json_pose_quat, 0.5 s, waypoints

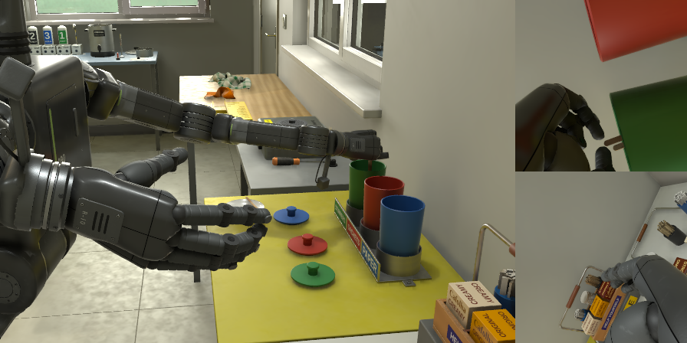R 384 -469 460, 64 76 -8, 70 -63 -34, 96, tips 15 -12 123, 21 106 124, 4 106 125, -13 107 122, -28 104 102. L 713 454 186, 35 84 -40, -93 33 -13, 2, tips 18 -34 106, 19 -58 108, 7 -44 65, -10 -42 58, -22 -41 53. Base. Camera 433 -979 662, -2 94 -34, 100 1 0
{"right": {"position": [0.384, -0.469, 0.460], "rotation": [0.387, -0.711, -0.190, -0.556], "gripper": 0.096, "thumb": [0.015, -0.012, 0.123], "index": [0.021, 0.106, 0.124], "middle": [0.004, 0.106, 0.125], "ring": [-0.013, 0.107, 0.122], "little": [-0.028, 0.104, 0.102]}, "left": {"position": [0.713, 0.454, 0.186], "rotation": [0.474, -0.511, 0.664, 0.270], "gripper": 0.002, "thumb": [0.018, -0.034, 0.106], "index": [0.019, -0.058, 0.108], "middle": [0.007, -0.044, 0.065], "ring": [-0.010, -0.042, 0.058], "little": [-0.022, -0.041, 0.053]}, "base": [0.000, 0.000, 0.000]}

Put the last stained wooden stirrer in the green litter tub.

{"right": {"position": [0.385, -0.469, 0.460]}, "left": {"position": [0.662, 0.463, 0.202], "rotation": [0.444, -0.532, 0.674, 0.255], "gripper": 0.006, "thumb": [0.018, -0.032, 0.107], "index": [0.018, -0.062, 0.108], "middle": [0.007, -0.044, 0.073], "ring": [-0.010, -0.042, 0.063], "little": [-0.022, -0.040, 0.057]}}
